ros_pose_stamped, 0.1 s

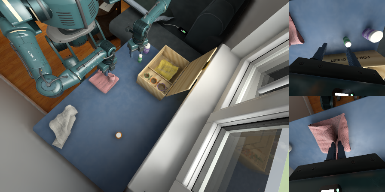R 316 -15 807, 4 -16 -99, -21 96 -17, 7. L 332 200 859, 0 1 -100, 14 99 1, 62. Base. Camera 693 -198 1576, -15 33 -93, 64 75 17
right_pose: {position: {x: 0.3164, y: -0.0152, z: 0.8073}, orientation: {x: -0.105, y: 0.991, z: -0.085, w: 0.013}}
right_gripper: {position: 0.0073}
left_pose: {position: {x: 0.3316, y: 0.2002, z: 0.8593}, orientation: {x: -0.069, y: -0.998, z: -0.003, w: 0.001}}
left_gripper: {position: 0.0617}
base: {forward: 0.0000, left: 0.0000, turn_left: 0.000}

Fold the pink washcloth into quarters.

right_pose: {position: {x: 0.3150, y: -0.0078, z: 0.7897}, orientation: {x: -0.105, y: 0.990, z: -0.094, w: 0.014}}
right_gripper: {position: 0.0066}
left_pose: {position: {x: 0.3314, y: 0.1999, z: 0.8595}, orientation: {x: -0.068, y: -0.998, z: -0.003, w: 0.001}}
base: {forward: 0.0000, left: 0.0001, turn_left: 0.000}
